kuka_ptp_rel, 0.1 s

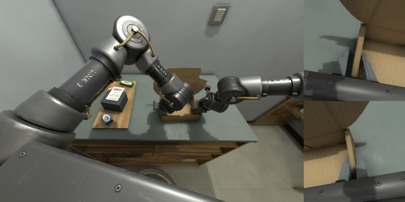R joints 102 25 -120 115 -51 -33 -23, 572 -142 32, 55 16 -82, 28 -96 1, 9. L joints 107 -11 -125 108 -74 -15 41, 511 62 22, 48 23 -85, 27 -96 -11, 27. Torso joints 719. Base. Head 14 49. Camera 122 20 531, 64 16 -76, 25 -97 0

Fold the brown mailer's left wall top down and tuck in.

R: GRIP(27.1)
L: PTP_REL {A1 0.02, A2 0.07, A3 0.01, A4 0.08, A5 -0.02, A6 -0.15, A7 0.12}
